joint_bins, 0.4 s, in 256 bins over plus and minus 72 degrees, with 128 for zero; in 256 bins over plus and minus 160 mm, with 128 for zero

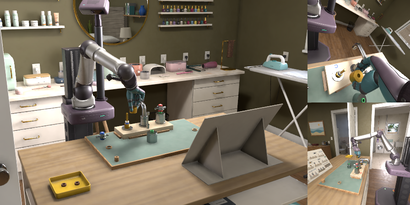R joints 3 38 15 65 22 98 -122, 527 128 172, 1 0 -100, -67 74 -1, 30, tips 15 23 124, 24 68 125, 6 68 125, -10 43 56, -22 42 51. Torso joints 574. Base. Camera 2002 -533 674, -85 45 -28, 47 89 1

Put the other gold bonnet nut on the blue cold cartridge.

129 126 129 132 126 129 122 41 128 128 128 128 128 128 128 128 128 128 128 128 128 128 128 128 128 128 128
